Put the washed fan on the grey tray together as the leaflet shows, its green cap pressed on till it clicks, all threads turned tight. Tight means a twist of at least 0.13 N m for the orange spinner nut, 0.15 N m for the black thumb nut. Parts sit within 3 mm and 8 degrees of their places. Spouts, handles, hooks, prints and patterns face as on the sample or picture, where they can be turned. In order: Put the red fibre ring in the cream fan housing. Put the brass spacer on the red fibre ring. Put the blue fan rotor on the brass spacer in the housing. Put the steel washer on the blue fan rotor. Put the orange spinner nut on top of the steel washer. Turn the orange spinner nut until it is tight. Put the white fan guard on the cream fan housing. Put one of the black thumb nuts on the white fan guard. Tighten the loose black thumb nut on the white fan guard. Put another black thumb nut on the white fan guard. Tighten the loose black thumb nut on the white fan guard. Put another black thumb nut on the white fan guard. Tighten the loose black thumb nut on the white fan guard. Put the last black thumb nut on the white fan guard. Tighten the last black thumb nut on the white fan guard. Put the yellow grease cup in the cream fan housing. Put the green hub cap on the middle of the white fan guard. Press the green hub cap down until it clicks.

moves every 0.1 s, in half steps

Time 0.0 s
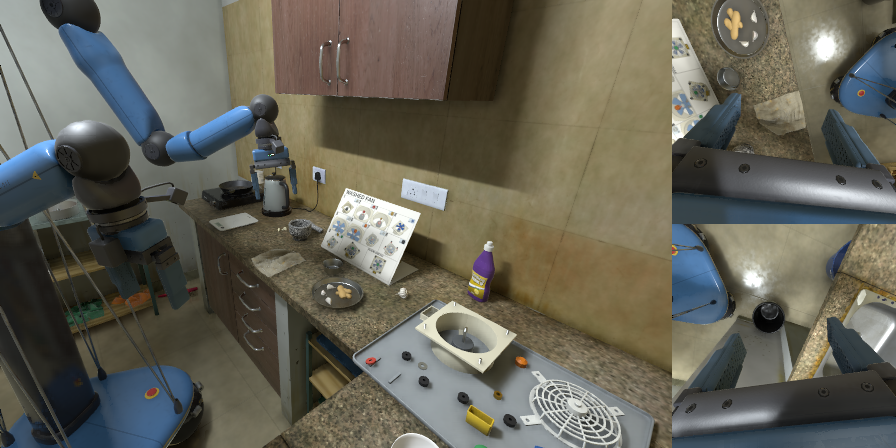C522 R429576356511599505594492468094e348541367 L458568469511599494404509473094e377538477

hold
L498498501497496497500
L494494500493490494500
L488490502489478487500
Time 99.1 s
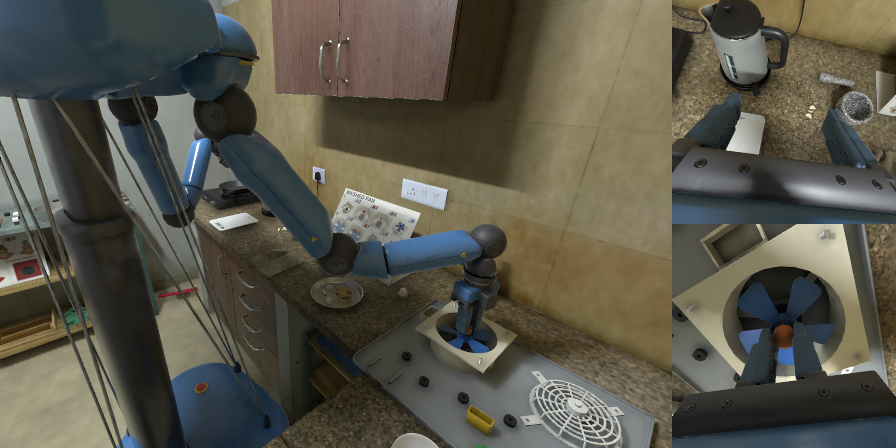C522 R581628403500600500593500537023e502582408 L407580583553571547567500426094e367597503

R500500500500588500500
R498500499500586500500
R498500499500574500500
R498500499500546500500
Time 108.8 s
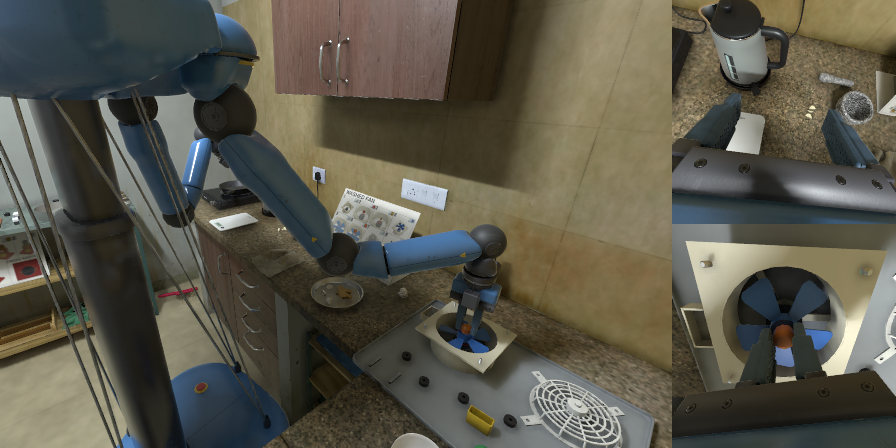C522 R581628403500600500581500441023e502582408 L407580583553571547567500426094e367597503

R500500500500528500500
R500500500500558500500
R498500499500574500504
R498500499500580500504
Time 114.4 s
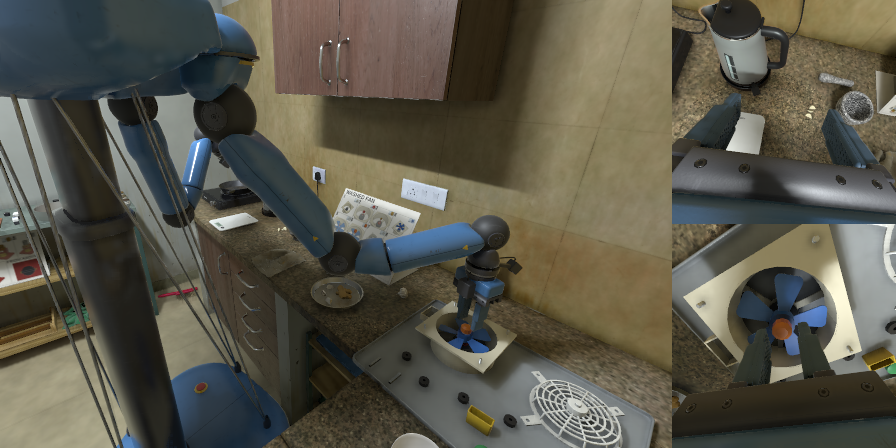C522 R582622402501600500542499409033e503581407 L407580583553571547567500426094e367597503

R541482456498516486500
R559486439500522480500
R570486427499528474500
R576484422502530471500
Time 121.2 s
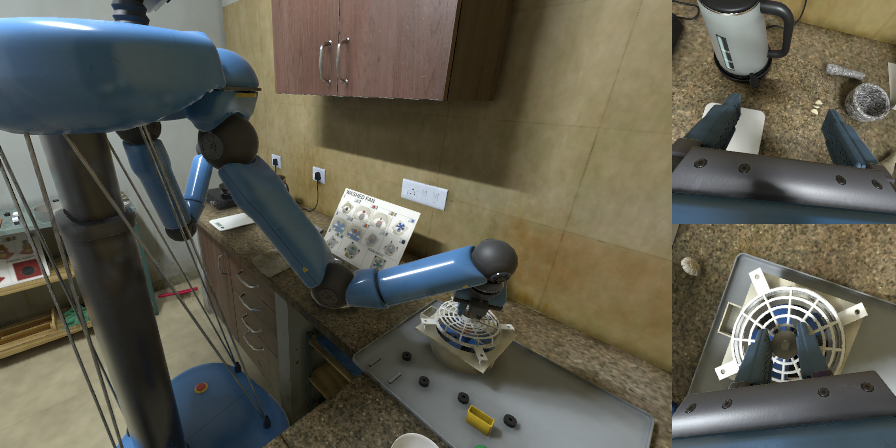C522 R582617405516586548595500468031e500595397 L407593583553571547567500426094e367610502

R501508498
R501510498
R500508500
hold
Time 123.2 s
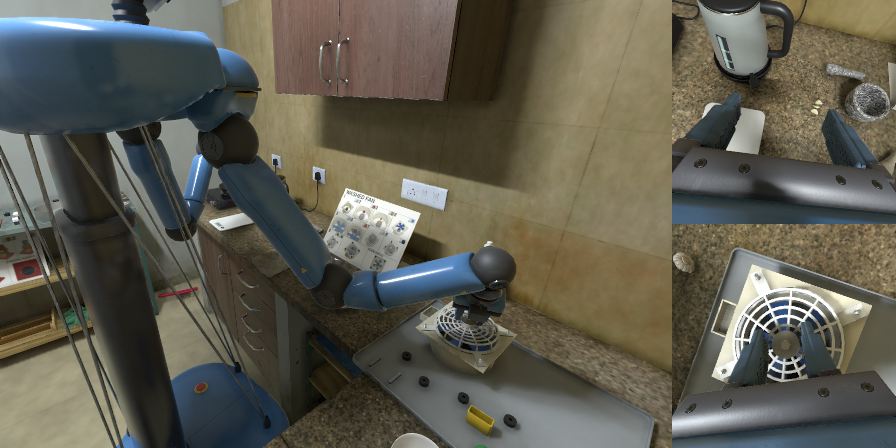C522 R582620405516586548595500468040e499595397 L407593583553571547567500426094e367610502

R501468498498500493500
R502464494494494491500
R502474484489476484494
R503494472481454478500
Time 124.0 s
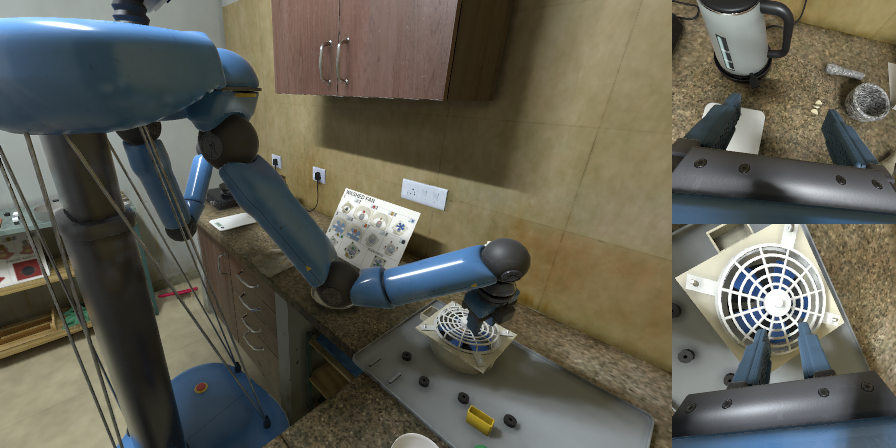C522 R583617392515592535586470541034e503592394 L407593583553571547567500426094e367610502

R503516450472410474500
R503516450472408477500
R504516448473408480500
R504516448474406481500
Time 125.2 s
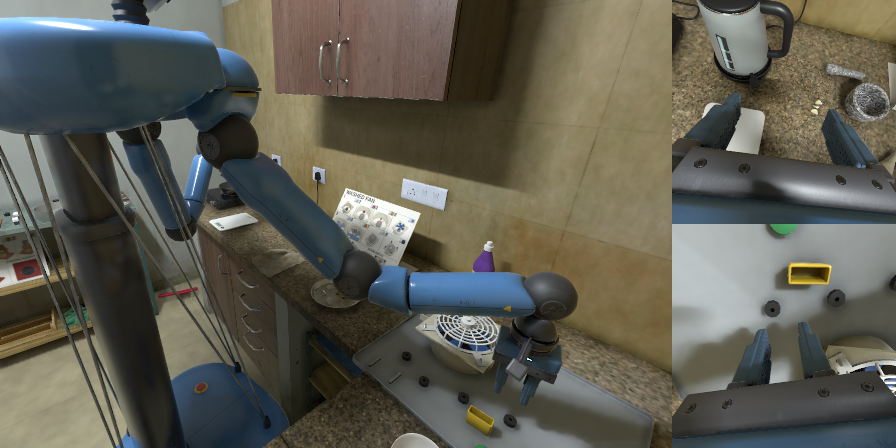C522 R586630359501600504411499546034e511581386 L407593583553571547567500426094e367610502

R504532468489436502500
R502530481494464501500
R499524492497486500500
R500510497498496499500
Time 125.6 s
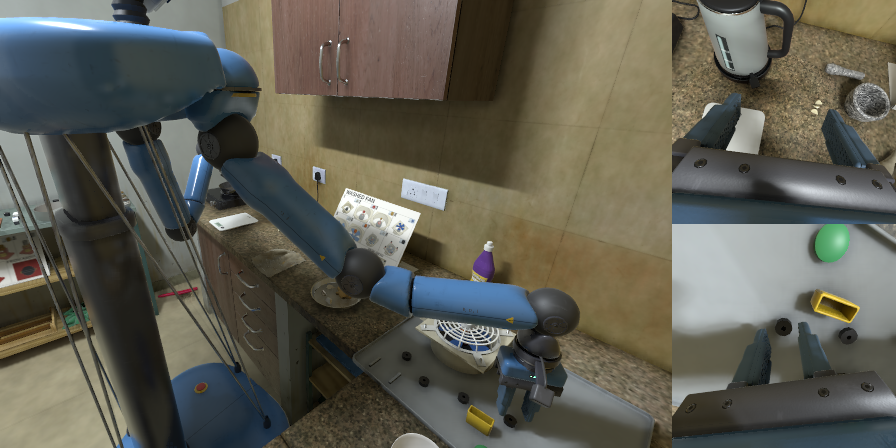C522 R587636355499600500403499523034e513579385 L407593583553571547567500426094e367610502

hold
hold
hold
R499508502500502500500
R499518502500504500500
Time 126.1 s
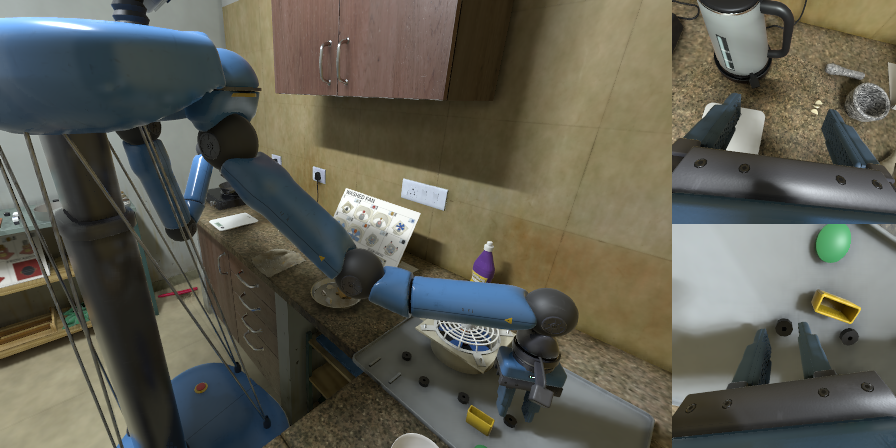C522 R587636355500600500403500523034e512580385 L407593583553571547567500426094e367610502

R500524500
R502524501
R500520500
R500516500
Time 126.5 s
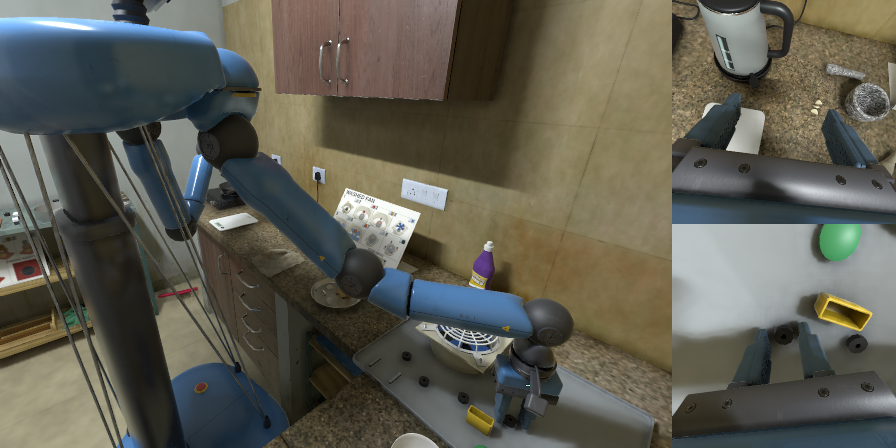C522 R587642356500600500403500524034e512580385 L407593583553571547567500426094e367610502

R500510500
hold
hold
R500498500500500500484
hold
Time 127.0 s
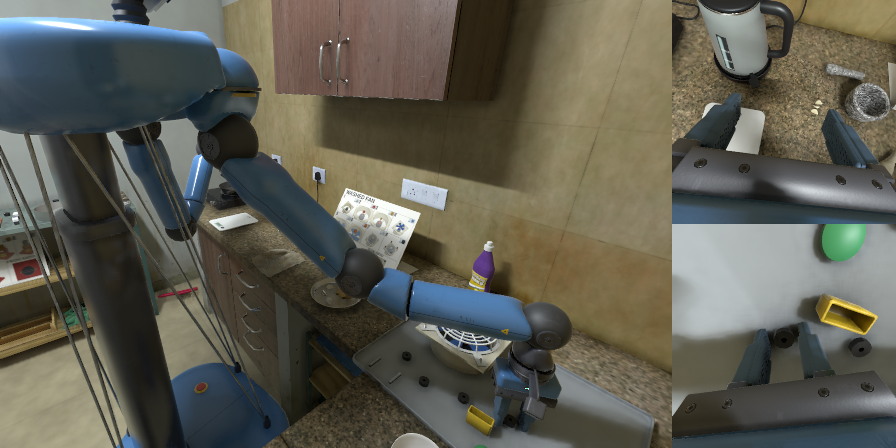C522 R587643356500600500403500524034e513580385 L407593583553571547567500426094e367610502

hold
hold
hold
hold
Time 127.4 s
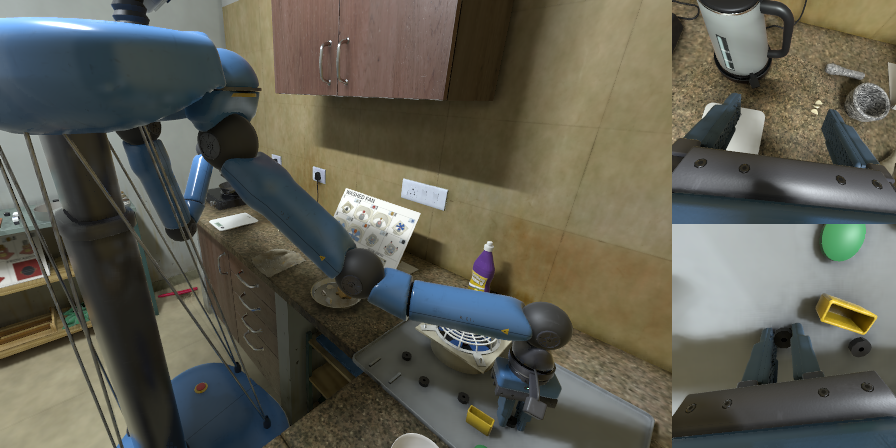C522 R587643356500600500403500524021e513580385 L407593583553571547567500426094e367610502

R498486499
R499474502500498500500
R504470511500490500500
R510470523500478500500
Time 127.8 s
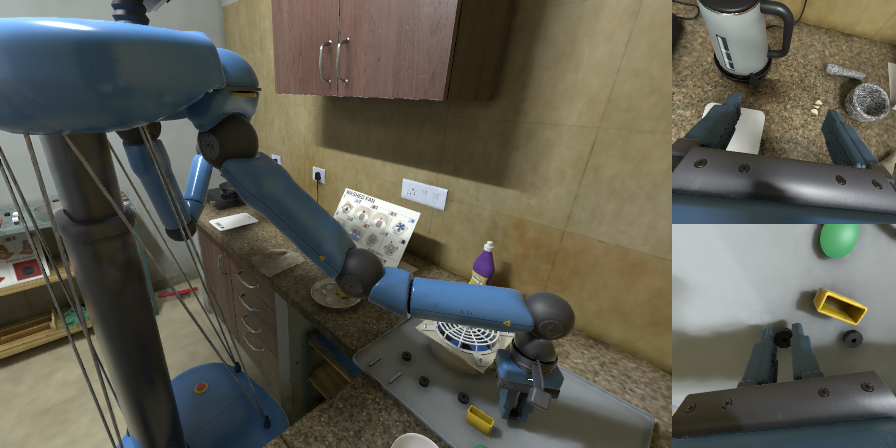C522 R587638357500600500402500519020e512580386 L407593583553571547567500426094e367610502

R517470540500458500500
R524470561500442500500
R531468576500428500500
R534464584500418500500
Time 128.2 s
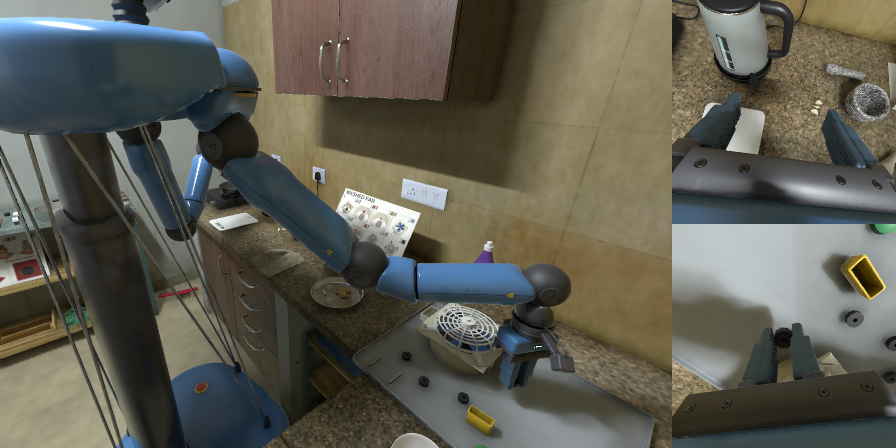C522 R593631371500600500404500472020e515579391 L407593583553571547567500426094e367610502

R534462584502416501500
R534462584502416501500
R534464584500416500500
R533466583500418500500
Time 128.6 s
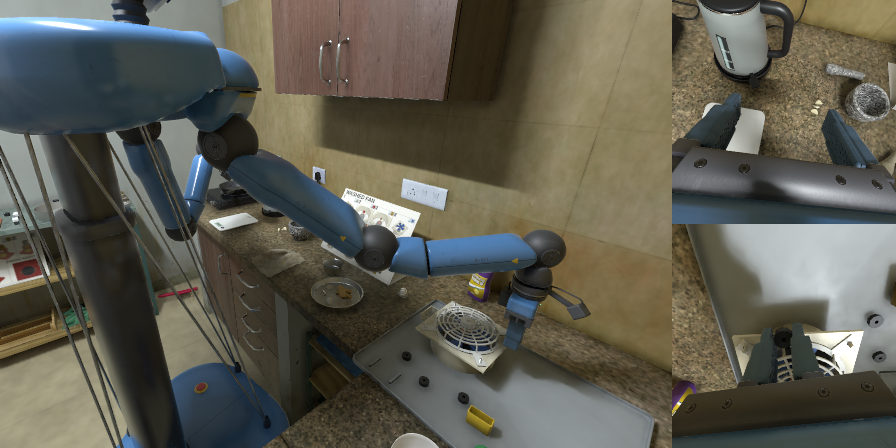C522 R601623390500600500440499420020e521573400 L407593583553571547567500426094e367610502

R529472572501430498500
R522482557501444498500
R513496535500462500500
R508502519500480500500
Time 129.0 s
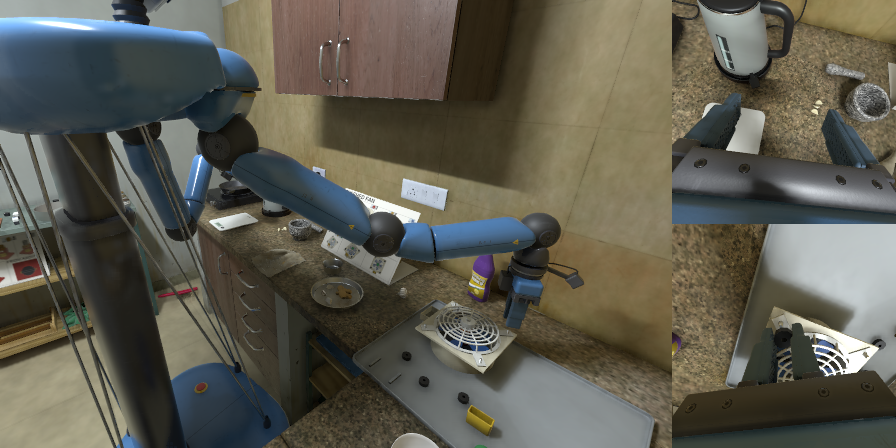C522 R605620401500600500474500403020e525568406 L407593584553571547567500426094e367610502

R502504507502492501500
hold
R501500498501500498500
hold
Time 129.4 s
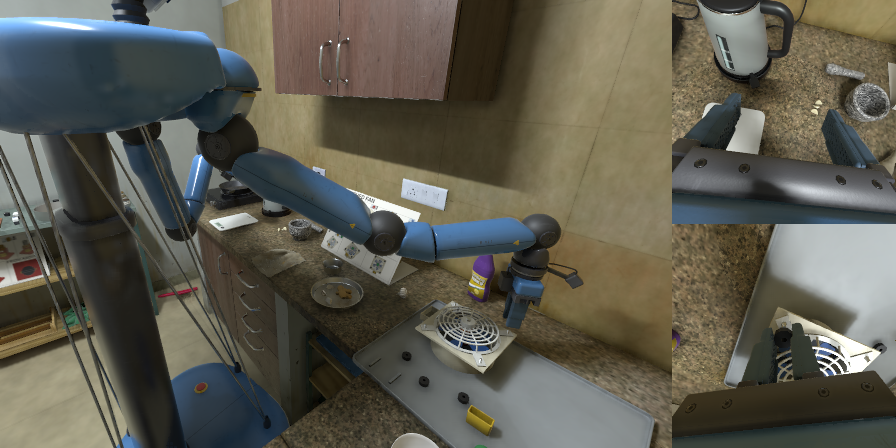C522 R605621401500600500476500403020e526567406 L407593583553571547567500426094e367610502

hold
R498506499
R497514500
R497520500
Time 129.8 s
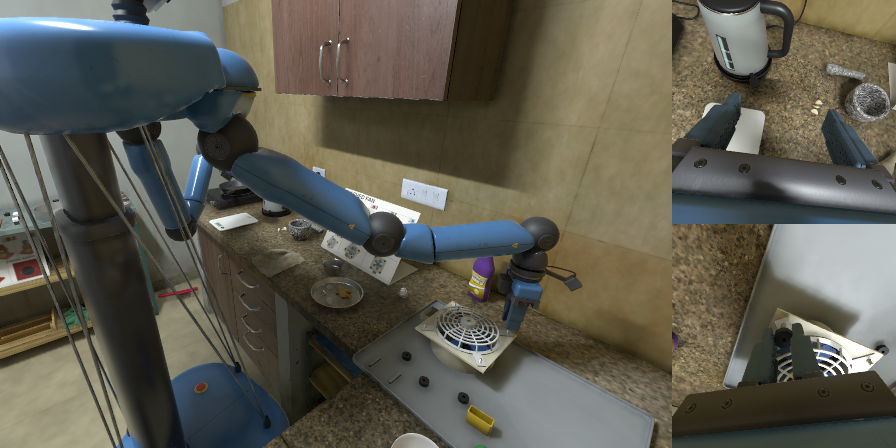C522 R605623401500600501476501403020e525568406 L407593583553571547567500426094e367610502

R500520500
R500516500
R500510500
hold
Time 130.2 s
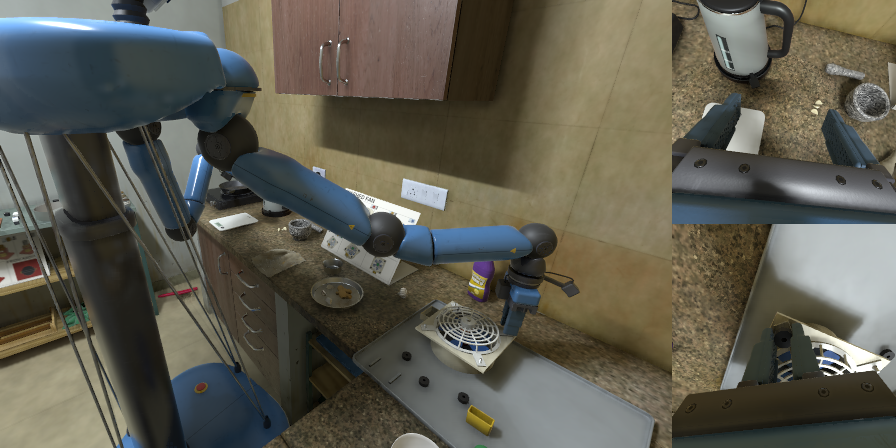C522 R605626401500600501476500403020e525568406 L407593583553571547567500426094e367610502

R500500500
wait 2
R500504500
R500508500
hold
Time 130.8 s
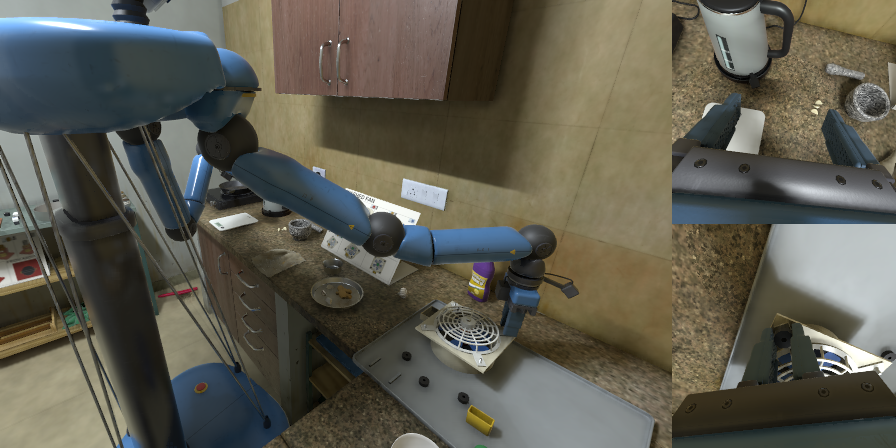C522 R605627401500600500476500403021e525568406 L407593583553571547567500426094e367610502

hold
R500502500500536500500
R500502500500574500500
R500502500500592500500
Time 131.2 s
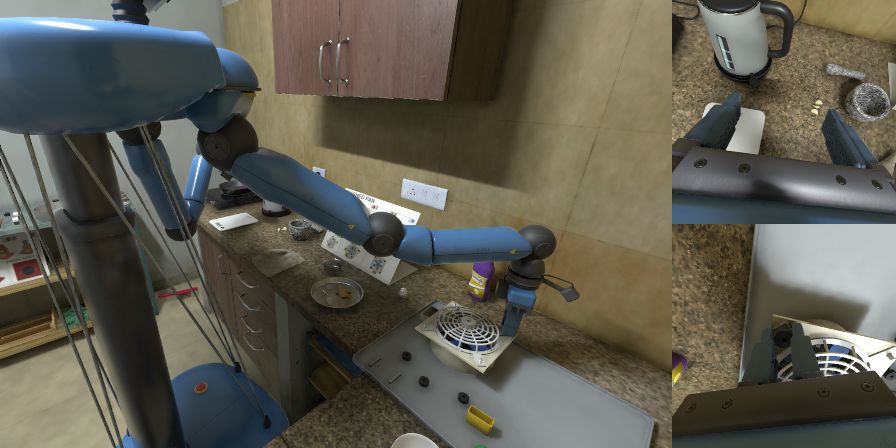C522 R605627401500600500451500413020e525568406 L407593583553571547567500426094e367610502

R500502500500600500500
R500502500500604500500
R500502500500604500500
R500502500500604500500
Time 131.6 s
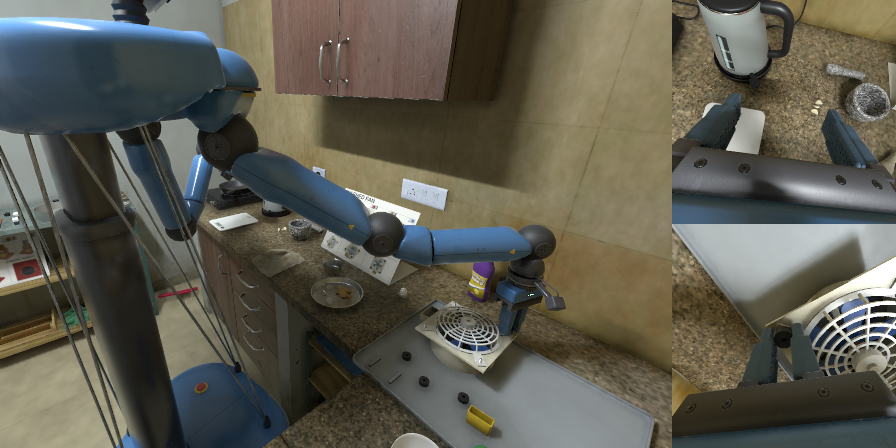C522 R605627401500600500407500463020e525568406 L407593583553571547567500426094e367610502

R500502500500604500500
R500502500500604500500
R500502500500604500500
R500502500500604500500
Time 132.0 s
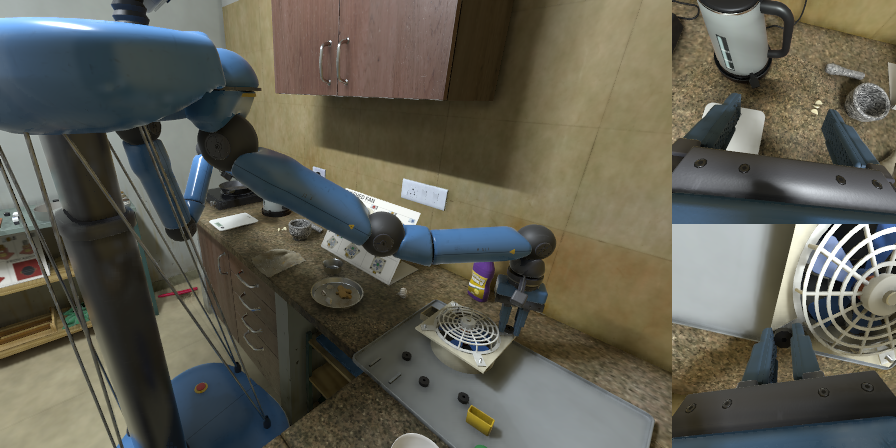C522 R605627401500600500412500548020e525568406 L407593583553571547567500426094e367610502

R498502499500604500500
R498502499502602501500
R498502499502604501500
R498502499500604500500
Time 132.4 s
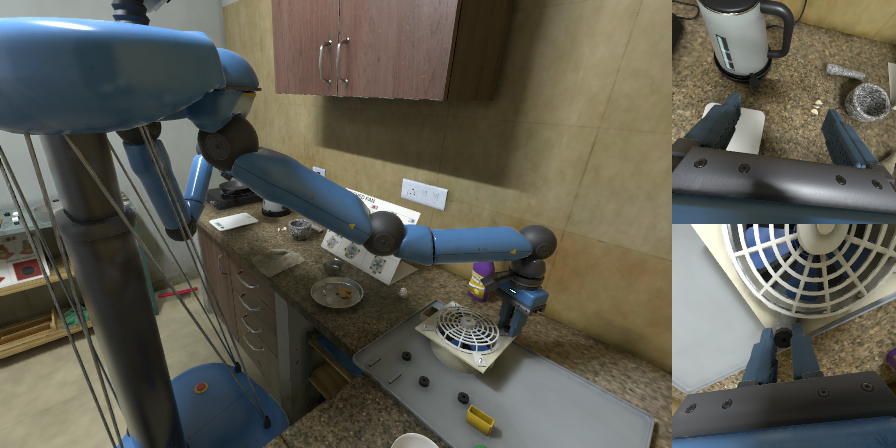C522 R606627401500600500472500596021e526567406 L407593583553571547567500426094e367610502

R498502499500604500500
R498502499500604500500
R498502499500604500500
R498502499502604501500
